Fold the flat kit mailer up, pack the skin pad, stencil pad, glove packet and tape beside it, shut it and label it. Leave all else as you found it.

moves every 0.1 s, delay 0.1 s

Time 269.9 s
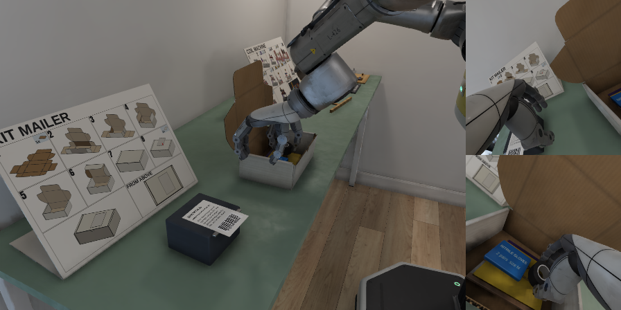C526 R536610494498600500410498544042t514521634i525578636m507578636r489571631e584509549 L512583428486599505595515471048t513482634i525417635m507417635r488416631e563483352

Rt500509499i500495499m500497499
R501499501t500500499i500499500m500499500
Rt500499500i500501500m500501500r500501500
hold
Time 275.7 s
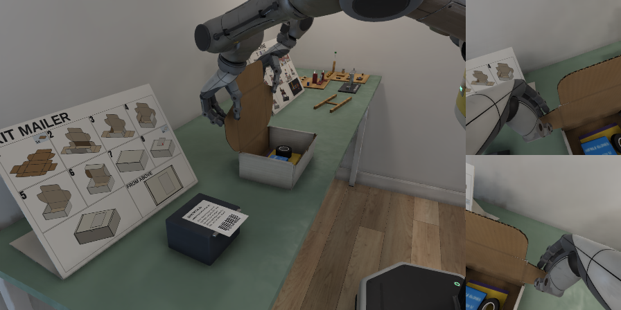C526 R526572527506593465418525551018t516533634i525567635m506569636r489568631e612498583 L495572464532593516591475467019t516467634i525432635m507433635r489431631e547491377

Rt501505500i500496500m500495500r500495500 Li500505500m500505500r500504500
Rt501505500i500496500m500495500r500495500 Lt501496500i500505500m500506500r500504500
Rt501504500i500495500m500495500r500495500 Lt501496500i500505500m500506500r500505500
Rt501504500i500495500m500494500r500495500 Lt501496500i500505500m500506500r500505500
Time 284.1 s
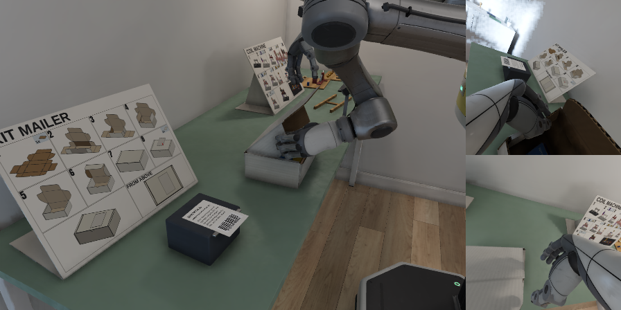C526 R550559513520592466443539573066t512510634i525592636m506592635r489592631e615469568 L529587458441540570571486569000t517460634i525444634m507442636r488443630e540505401

R474491450503466500500 Lt498486495
R477495453502470500500 Lt498486495
R483507463501479501500 Lt498486495
R489520476500490501500 Lt498486495
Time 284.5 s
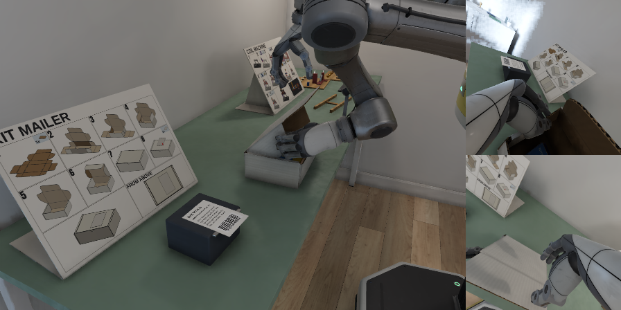C526 R540556493534593483417538542066t512510634i525592636m506592635r489592631e602472554 L529587458441540570571486569000t517460634i525444634m507443636r488443630e540505401

R495522488500497501500 Lt498486495
R499513496 Lt498486495
Lt498486495
Lt498486495
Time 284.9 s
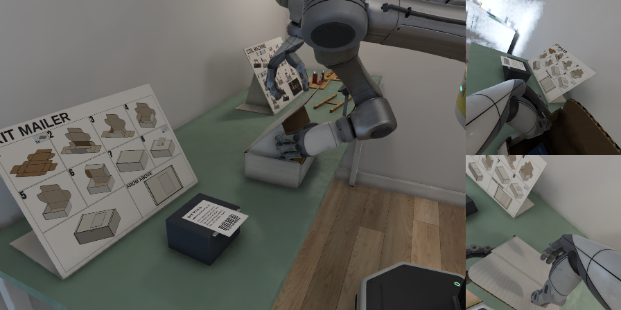C526 R538563489534593485415537537066t512510634i525592636m506592635r489592631e597476550 L529587458441540570571486569000t517460634i525444634m507443636r488443630e540505401

Lt498486495
R503504500500501500500 Lt498486495
R506512499 Lt498486495
R510517497500501500500e496504498 Lt498486495
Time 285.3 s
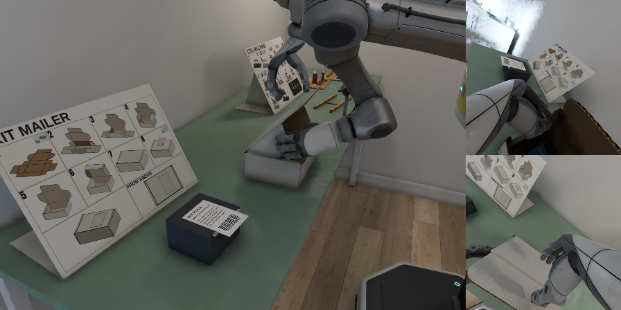C526 R538564489534593484415537538066t512510634i525592636m506592635r489592631e597476550 L529587458441540570571486569000t517460634i525444634m507443636r488443630e540505401

R512517496e497503497 Lt498486495
R512515495501501501500 Lt498486495
R511515496502500504500 L501499500t498486495
R509513497504500508500 Lt498485495i498506498
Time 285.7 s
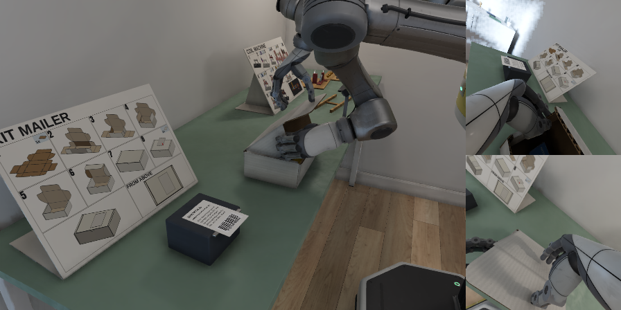C526 R542571487533593484416536539069t511507634i525592636m506592635r489592631e596477549 L529588458441540570571486569000t517460634i525444634m507443636r488443630e540505401

R508511498506500512500t501503500 Lt498485495i498505498
R505507498505500511500t501505500 Lt498485495
R503503499503500507500 Lt498485495
Rt501506500 Lt498485495
